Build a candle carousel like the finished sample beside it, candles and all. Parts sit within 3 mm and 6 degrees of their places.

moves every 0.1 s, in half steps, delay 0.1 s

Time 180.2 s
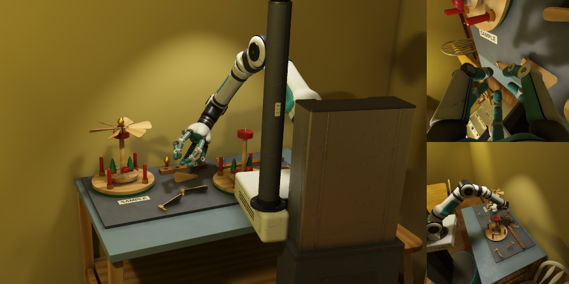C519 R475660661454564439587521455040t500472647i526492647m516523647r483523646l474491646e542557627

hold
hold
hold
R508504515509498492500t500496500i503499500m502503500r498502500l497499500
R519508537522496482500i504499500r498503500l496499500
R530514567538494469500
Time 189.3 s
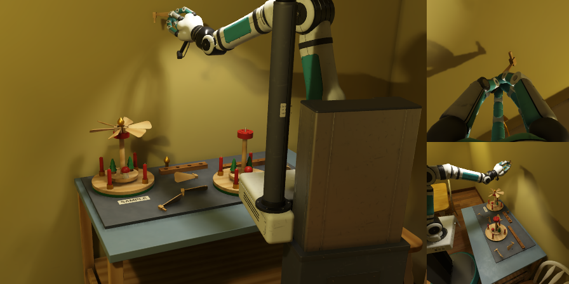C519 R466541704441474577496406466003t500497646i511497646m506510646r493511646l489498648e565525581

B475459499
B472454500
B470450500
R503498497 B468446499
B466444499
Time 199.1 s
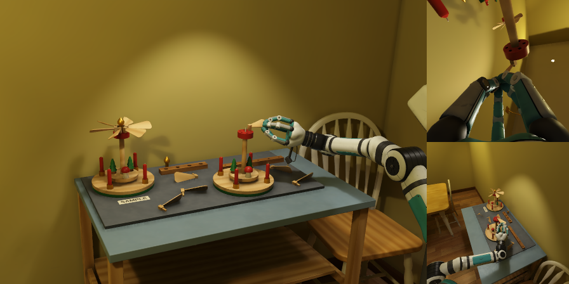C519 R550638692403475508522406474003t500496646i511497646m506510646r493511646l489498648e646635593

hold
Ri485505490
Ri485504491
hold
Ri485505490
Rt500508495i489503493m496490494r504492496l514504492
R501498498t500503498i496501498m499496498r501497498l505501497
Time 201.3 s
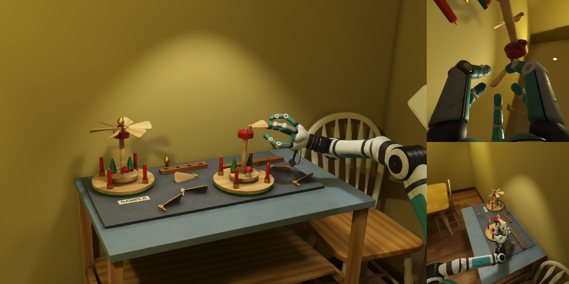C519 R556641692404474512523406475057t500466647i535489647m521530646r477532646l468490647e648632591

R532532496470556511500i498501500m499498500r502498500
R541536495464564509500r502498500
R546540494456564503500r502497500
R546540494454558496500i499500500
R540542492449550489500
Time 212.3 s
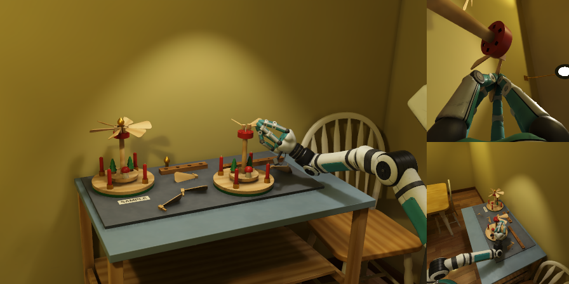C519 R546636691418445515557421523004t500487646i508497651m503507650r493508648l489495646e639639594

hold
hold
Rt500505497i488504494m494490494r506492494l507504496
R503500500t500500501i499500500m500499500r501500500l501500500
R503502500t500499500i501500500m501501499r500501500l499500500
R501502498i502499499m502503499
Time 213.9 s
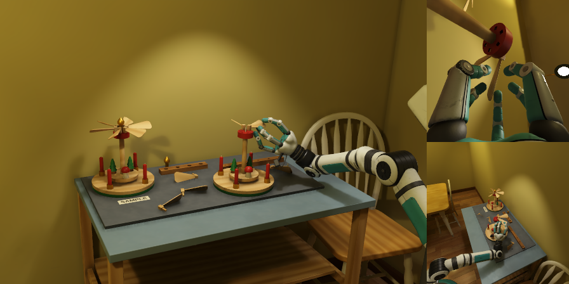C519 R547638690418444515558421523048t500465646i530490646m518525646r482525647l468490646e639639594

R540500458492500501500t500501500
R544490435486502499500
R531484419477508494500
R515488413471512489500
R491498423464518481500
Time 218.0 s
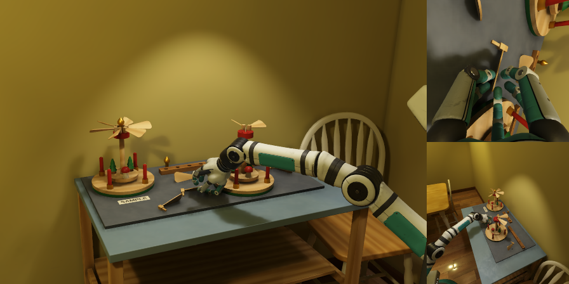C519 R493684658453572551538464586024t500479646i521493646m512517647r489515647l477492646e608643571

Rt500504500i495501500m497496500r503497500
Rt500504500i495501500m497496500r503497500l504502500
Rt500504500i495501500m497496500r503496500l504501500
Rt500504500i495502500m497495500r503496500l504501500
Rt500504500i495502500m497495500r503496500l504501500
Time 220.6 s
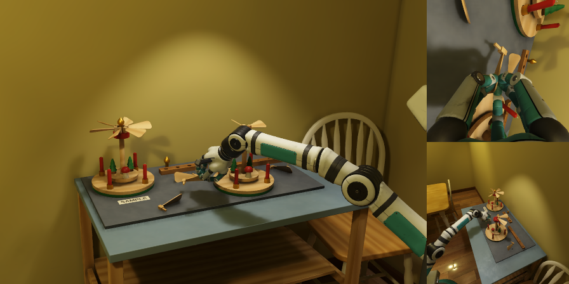C519 R494672658451571551535463586003t500489646i511497646m505507647r494507647l488495646e609643571

R540450489522476511500
R547440490531472513500
R552432499543474517500
R559424507553476521500
R568416515565482522500
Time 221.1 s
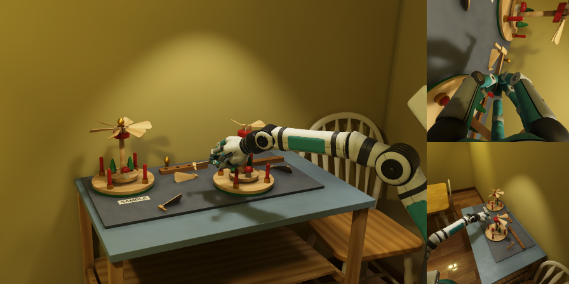C519 R505656657432548555522441578003t500489646i511497646m505507647r494507647l488495646e627623562

R570414519569490523500r510487490l509507495
R564428514560496519500
R558444509548502514500
R559450507545506511500
R576452511551512511500
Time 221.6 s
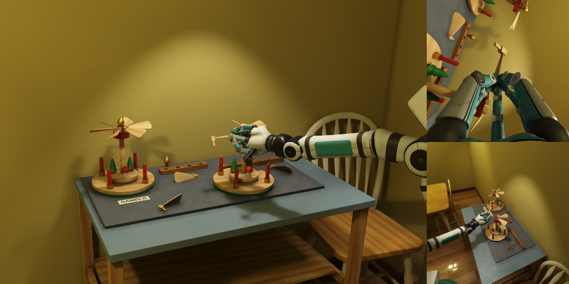C519 R521636661424503565530413539003t500489646i510497646m505507647r494507647l488495646e643613554

R600456520559522513500
R612472528562532510500
R607494534559540507500i483503490r511486489l508507494
R584508530547536505500
R555518525532528503500
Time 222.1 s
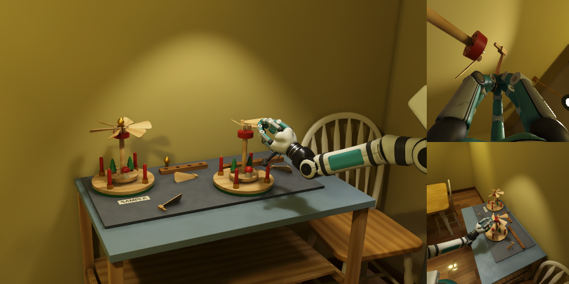C519 R548628668443461572538410481003t500489646i510497646m505507647r494507647l488495646e648612553

R528512513517516501500
hold
R503496500
hold
hold
hold
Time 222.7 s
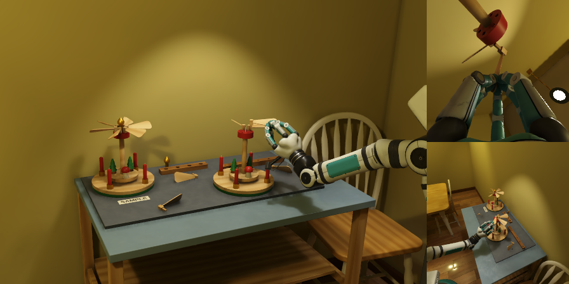C519 R553630670451453573536413468003t500489646i510497646m505507647r494507647l488495646e646613557

R501502498502500501500
R503508500
R503512500502500501500
R503514500
R503516503502496501500t499509495i483503489r511487489l508507495
R505514509502488501500
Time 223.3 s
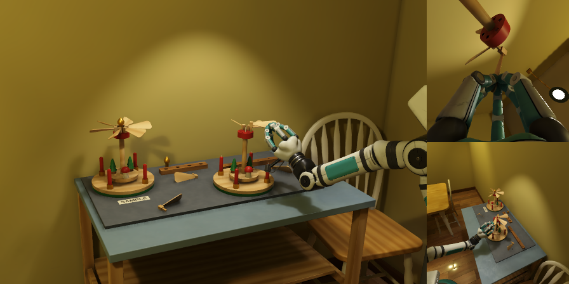C519 R553633671451452572537413467003t500489646i510497646m505507647r494507647l488495646e644614559

R509512520502474501500
R512508533500462500500
R509504539500456500500i486504491l509507494
R507502542500454500500
R504498542501452498500
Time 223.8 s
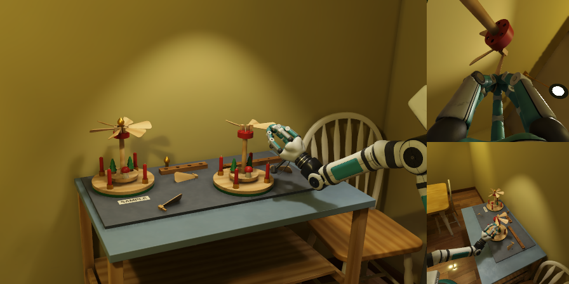C519 R555636677435451557545414477003t500489646i510498646m505507647r494507647l488495646e645617567

R501496540501452498500
R497496539500452500500
R495498537500454500500
R496500530501464498500
R497498519500476500500
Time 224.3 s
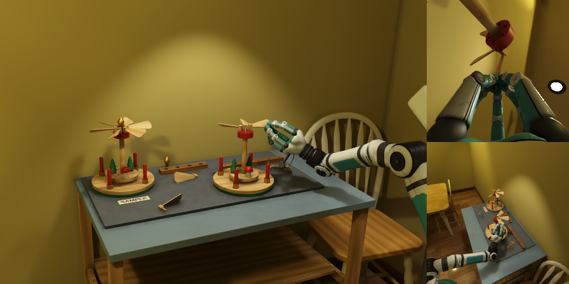C519 R553636687416451524550414499003t500489646i510498646m505507647r494507647l488495646e645629586

R499494507500488500500
R502496501500496500500
hold
hold
hold
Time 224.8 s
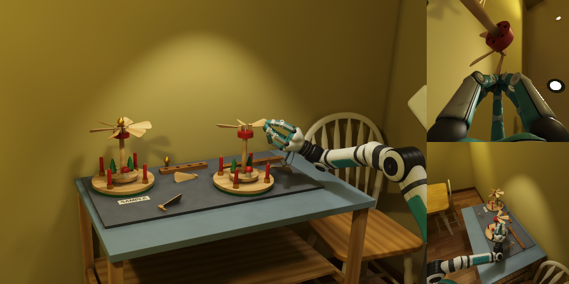C519 R552636690414452514549413505003t500489646i510498646m505507647r494507647l488495646e644634592

Rt500504497i492502496m495493495r505493495l505504497
R501500498t500499500i499500500m500499500r500499500l501500500
R501502498i501500500m500501500r500501500l499500500
R503504500
R504502498t500499500i500500499m500500499r500500499l499501499
Ri501500499m500500499r500500499l499500499
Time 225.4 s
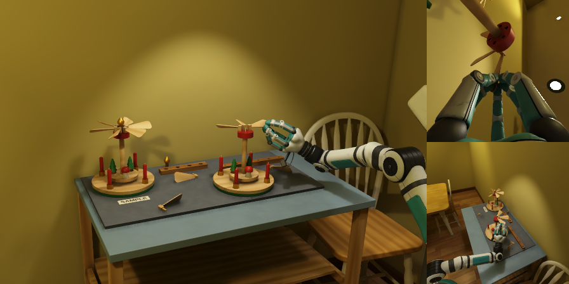C519 R552637690414451514549413504008t500487646i512497647m506509648r493509648l486494646e644635592

Rt500495500i504499500m502503499r498503499l495499500
Rt500492500i507497500m506508499r494508499l490498500
Rt500489500i510496500m508510499r493511499l486497500
R504500498t500488501i512495501m509512500r492512500l487497501
Rt500488500i513495500m508511500r492511500l488496501
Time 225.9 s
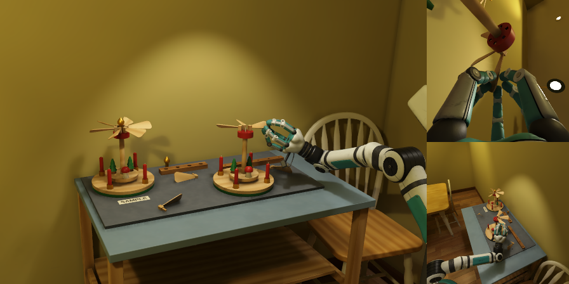C519 R552637690414451514550413504022t500480646i518495646m510515646r489515646l478493645e644635592

R508502499t500489500i511496500m507510500r493510500l490497501
R520508498497502500500t500493500l494498500
R530516499491506498500l498499500
R533524507477518496500l501500500
R534530515461530494500
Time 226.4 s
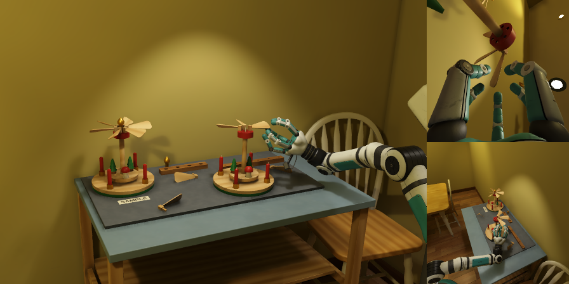C519 R556640690414452517549413506052t500465647i532490646m520528646r480528646l465489646e645633591

R532532518450540492500
R527534520442548488500
R523538519436548486500
R520542517435546485500
R515544510433540484500
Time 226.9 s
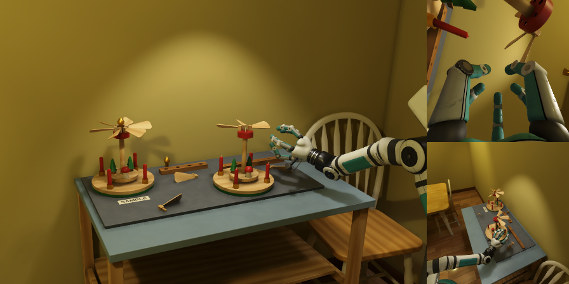C519 R564651697426479564548417529054t500465647i533490646m520528646r479528646l466489646e649619573

R510544503433534481500
R510540500436530480500
R514536501440528479500
R526532506443530478500
R536528509443532478500
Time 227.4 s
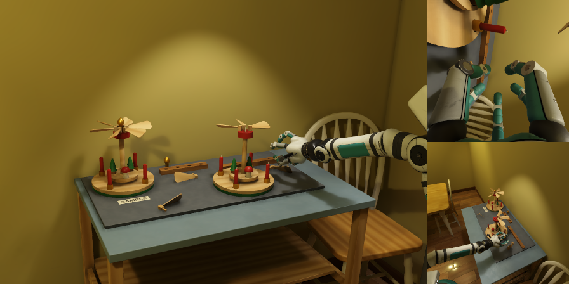C519 R568664699451534580549435558054t500465647i533490646m520528646r479528646l466489646e649615565

R541528510442532483500
R537530505443530487500
R527526499454520490500
R514518493467510496500
R506508492483504499500
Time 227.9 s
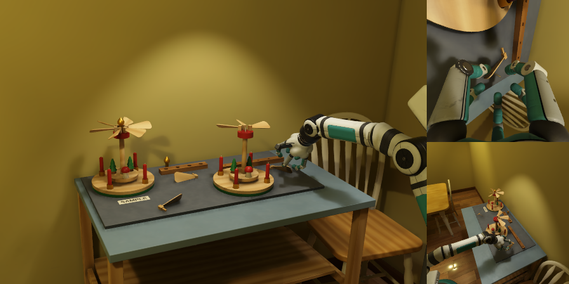C519 R577673700477576561559461571054t500465647i533490646m520528646r479528646l466489646e643621574

hold
hold
hold
hold
R499508504t500504500i498500500m499498500r502498500l503501500
R498520512t500505500i496501500m498497500r502497500l504502500
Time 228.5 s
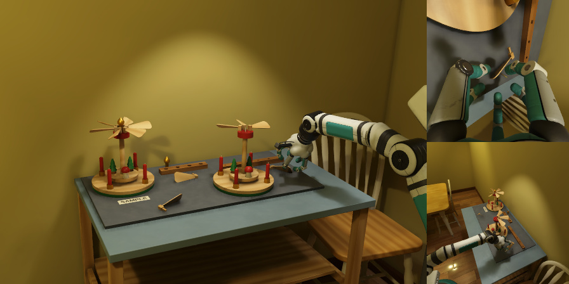C519 R578675699479581555560466573054t500465647i533490646m520528646r479528646l466489646e643623577

R493532521t500505500r502497500l504502500
R492536525t500505500i496501500m498497500r502496500l504502500
R493530521t500505500i496501500m498497500r502497500l505501500
R497518513t500505500m498497500r503497500l505501500
R501506506t500505500i496501500m498497500r503497500l505501500
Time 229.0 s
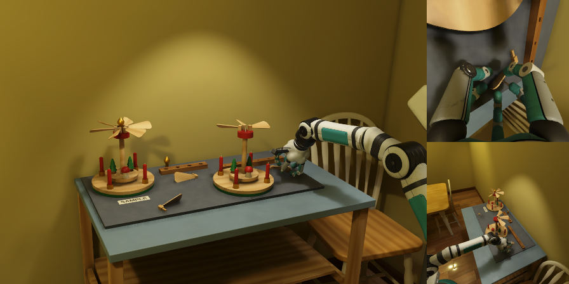C519 R576683705479581555560466573043t500472647i528491646m518525646r482524646l472491647e640627582

Rt500505500i496501500m498497500r503497500l505502500
Rt500505500i496501500m498497500r502496500l505502500
Rt500505500i496502500m498497500r502496500l505502500
Rt500505500i496502500m498497500r502496500l505502500
Rt500505500i496502500m498497500r503496500l505502500
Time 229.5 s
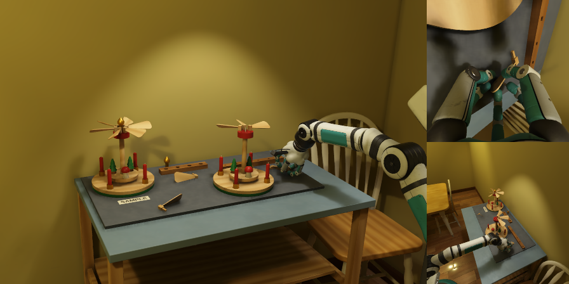C519 R575684705479581555560466573030t500480647i523492646m515521646r486520646l479493647e640628582

Rt500505500i496501500m498497500r503496500l505502500
Rt500505500i496501500m498496500r503496500l505501500
Rt500505500i496501500m498496500r503496500l505501500
Rt500505500i496501500m497496500r503496500l506502500
Rt500505500i496501500m497496500r503496500l506502500
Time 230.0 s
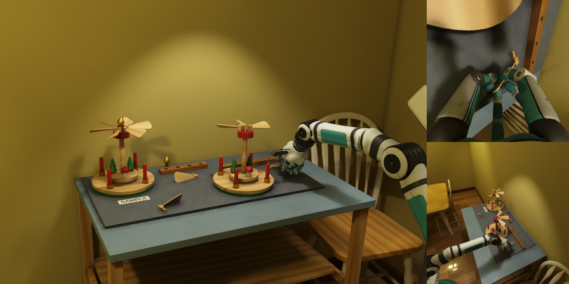C519 R575684705479580555560466573018t500487647i517494646m512516646r489514647l485495647e640628582

Rt500506500i495502500m497496500r503496500l506502499
Rt500506499i495502500m497496500r500500499l508502500
Rt500505499i495502500m497496500l509502501
Rt500503498i498501499m499499499r502497498l509502500
R501496498t500506496i494502496m497496497r504493497l509502493
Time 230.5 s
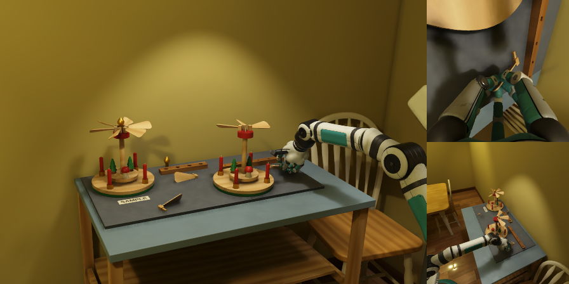C519 R575684705479580556560466572010t500492648i513496648m508512647r491514647l489498651e640628582

R501490498499502502500
R501478498
R504464498500500500500t500504498l507501494
R504454498
R501460498l507502495
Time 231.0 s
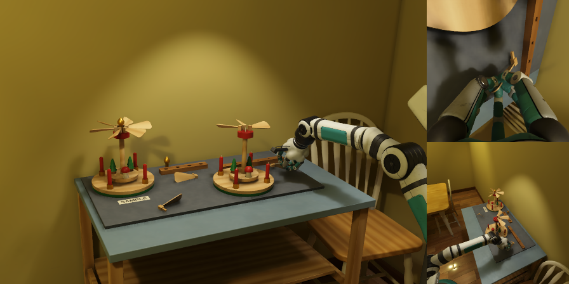C519 R575680705479581555560466572006t500494646i512496647m507511646r493512647l489498649e640628582

R501472498i496502498
R501486498
R503492500t500503498l507502496
hold
hold
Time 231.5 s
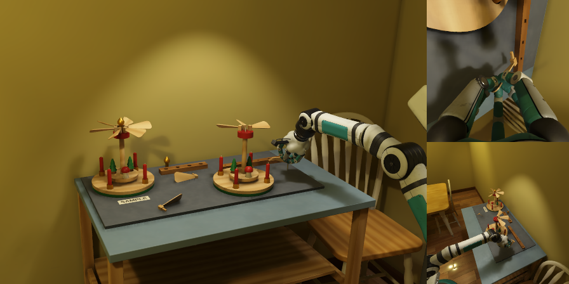C519 R575674705479581555560466572006t500494646i512496647m507511646r493512647l489498648e640628582

Rl506502496
Rt500503498
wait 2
R512484495506494502500
R522466489513486503500
R527438480526474506500
R522424474538464508500
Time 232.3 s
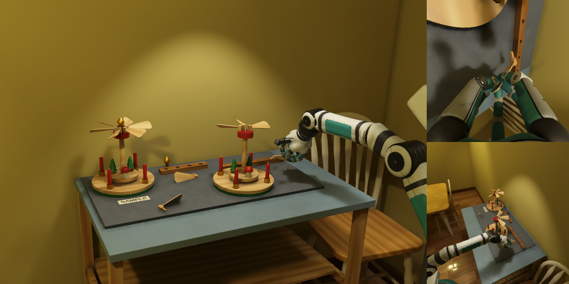C519 R577671705476578558557463574006t500494646i512496647m507511646r493512647l489498648e643625579

R515416473549464504500
R502420478554466501500l505503496
R497428482555474496500i497502497
R500436484555484491500i497502498l505503497
R498440483553490487500t500502498
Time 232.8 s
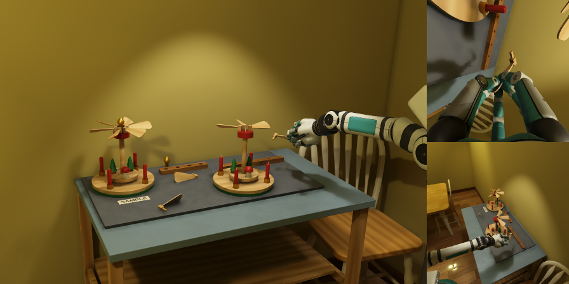C519 R579650699454548575536433565006t500494646i512496646m507511646r493512647l488498648e654613562

R492436472558492483500
R483428458568492481500
R472432440569496479500
R466446431566500477500
R459462427560506474500
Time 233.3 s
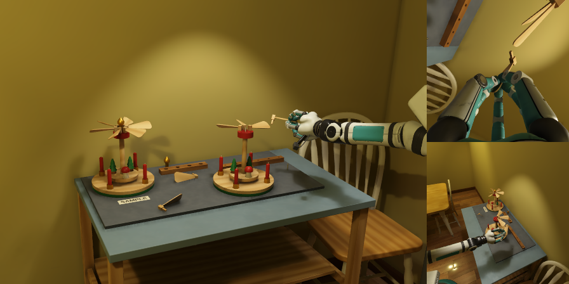C519 R575632690452508588518403519007t500494645i513496646m507511646r493512647l488498648e658609550

R453482428553512474500
R447502433544518475500
R436518439536520475500
R431526448528518479500
R445522463517510486500l504503497
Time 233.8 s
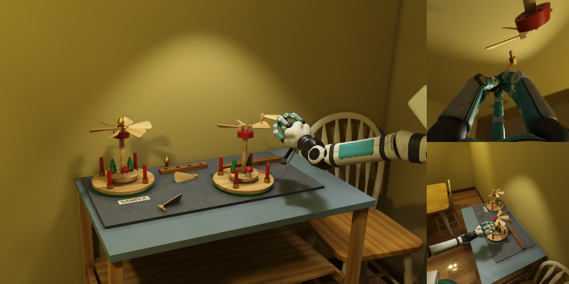C519 R561628672461479590492404474007t500494645i513496646m507511646r493512647l488498648e653609547

R465512476509504492500
R486502489
hold
hold
hold
hold
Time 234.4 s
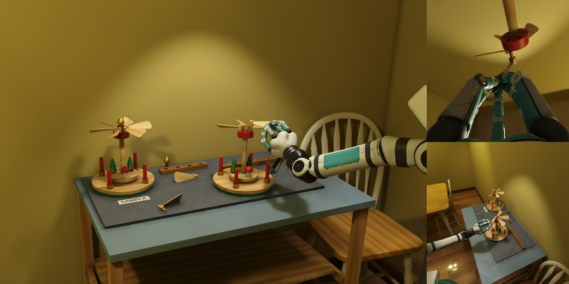C519 R552632667464474589484407466007t500494645i513496646m507511646r493512647l488498648e648611550

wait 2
R500500500503500500500
R500506500504498501500
R500512500504498501500
R503512500504498501500
R506512502504494501500
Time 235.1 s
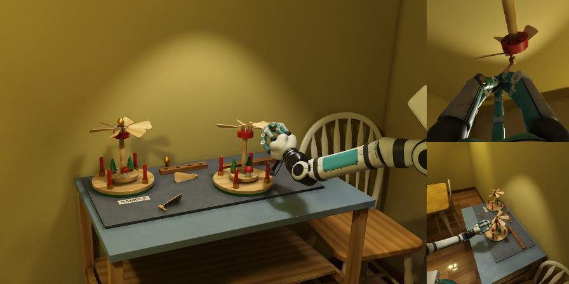C519 R551634667463471588484408464007t500494645i513496646m507511646r493512647l488498648e647611551

R506512508503488500500
R512510517500476500500l504504497
R515508528500466500500
R516504534500460500500
R515502536500458500500
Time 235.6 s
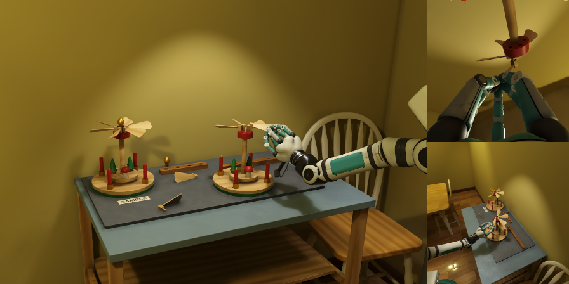C519 R553637671446470579492409460006t500494645i513497646m506511646r493512647l488498648e649611553

R511500537498456499500
R508498538500454497500
R505498538501454498500
R501498537500454500500
R498498537500454500500
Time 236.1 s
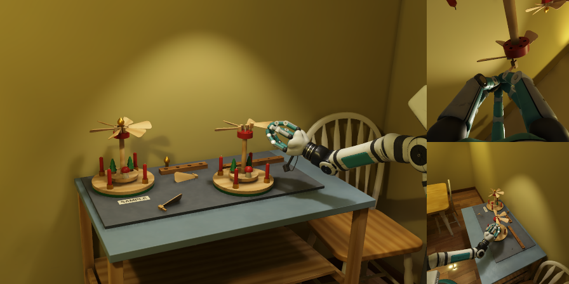C519 R555637681419470551508409460006t500494645i513497646m507511646r493512647l488498648e650615565

R495498537500456500500
R491500536500456500500
R490498534500456500500
R491498526500466500500
R494498516500476500500
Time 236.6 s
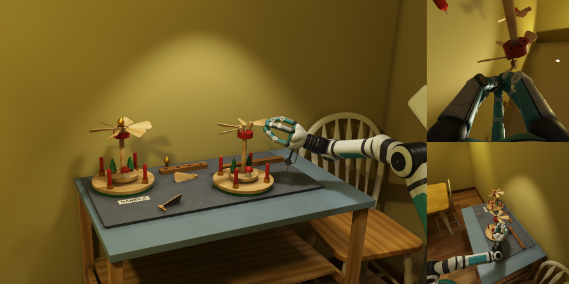C519 R552637691405471514523408468006t500494645i513497646m507511646r493512647l488498648e647629587

R498496506502488501500
R502496501502496501500
hold
hold
hold
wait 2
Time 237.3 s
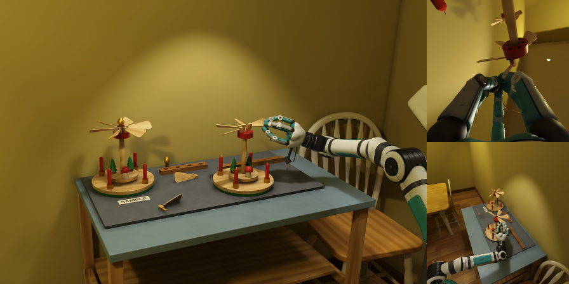C519 R551637692405471506526408469006t500494645i513496646m507511646r493512647l488498648e646636594

R501492498l505503497
R501486498
R503480497
R504476498
R503478500
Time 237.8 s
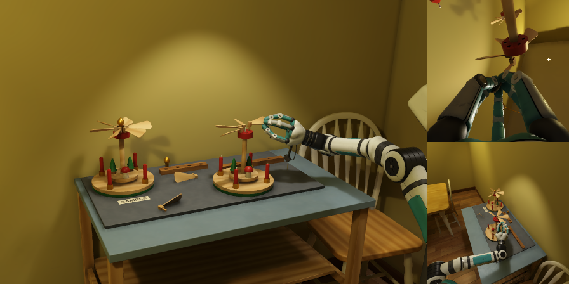C519 R551635692405471506526408469006t500494645i513496646m507511646r493512647l488498647e646635594

R503484500
hold
hold
hold
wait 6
R501486486
